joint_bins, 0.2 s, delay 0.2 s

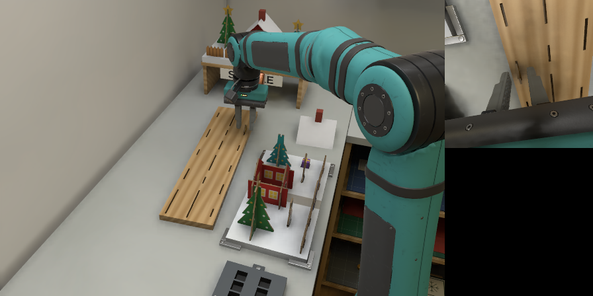R joints 19 6 103 0 71 36, 669 -212 861, 0 0 -100, 82 57 0, 25. Camera -29 444 1497, 62 -51 -60, -64 -77 -1

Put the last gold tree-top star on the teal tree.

128 128 127 128 129 128 0
